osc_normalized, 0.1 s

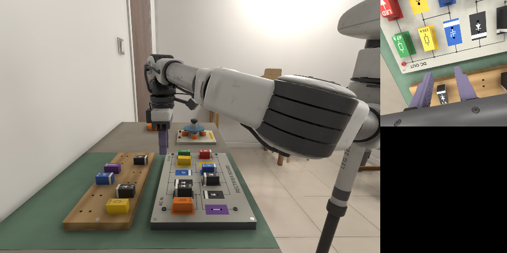R 746 -106 85, -1 0 -100, 1 100 0, 37. Base. Camera 690 415 307, -4 -96 -29, -100 3 1

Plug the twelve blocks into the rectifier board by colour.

[0.106, -0.024, -0.009, 0.000, 0.000, 0.000, 0.33, 0.000, 0.000, 0.000]
